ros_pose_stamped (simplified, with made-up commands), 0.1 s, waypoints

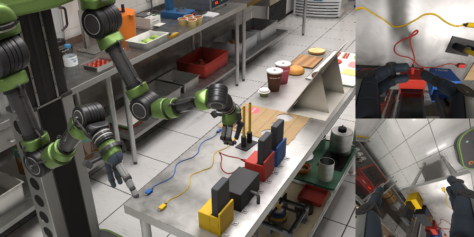R 538 -221 228, 32 0 -95, -88 37 -29, 126, tips 0 -75 146, 12 74 147, -12 74 147. L 606 326 112, 11 2 -99, 3 100 2, 20, tips 0 19 129, 12 -18 131, -12 -18 131. Base. Camera 1273 -908 965, -53 70 -47, 82 57 -7
right_pose: {position: {x: 0.5381, y: -0.2213, z: 0.2276}, orientation: {x: -0.554, y: 0.817, z: -0.090, w: 0.132}}
right_gripper: {position: 0.1261}
right_thumb: {thumb_x: 0.0000, thumb_y: -0.0749, thumb_z: 0.1456}
right_index: {index_x: 0.0115, index_y: 0.0736, index_z: 0.1467}
right_middle: {middle_x: -0.0115, middle_y: 0.0736, middle_z: 0.1467}
left_pose: {position: {x: 0.6059, y: 0.3258, z: 0.1122}, orientation: {x: 0.014, y: 0.998, z: 0.011, w: 0.057}}
left_gripper: {position: 0.0198}
left_thumb: {thumb_x: 0.0000, thumb_y: 0.0189, thumb_z: 0.1292}
left_index: {index_x: 0.0115, index_y: -0.0183, index_z: 0.1308}
left_middle: {middle_x: -0.0115, middle_y: -0.0178, middle_z: 0.1308}
base: {forward: 0.0000, left: 0.0000, turn_left: 0.000}

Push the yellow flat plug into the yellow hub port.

right_pose: {position: {x: 0.5379, y: -0.2213, z: 0.2277}, orientation: {x: -0.554, y: 0.817, z: -0.090, w: 0.132}}
left_pose: {position: {x: 0.5847, y: 0.3253, z: 0.1189}, orientation: {x: 0.014, y: 0.990, z: 0.030, w: 0.136}}
left_gripper: {position: 0.0201}
left_thumb: {thumb_x: 0.0000, thumb_y: 0.0179, thumb_z: 0.1286}
left_index: {index_x: 0.0115, index_y: -0.0181, index_z: 0.1307}
left_middle: {middle_x: -0.0115, middle_y: -0.0171, middle_z: 0.1308}
base: {forward: 0.0004, left: 0.0000, turn_left: -0.001}
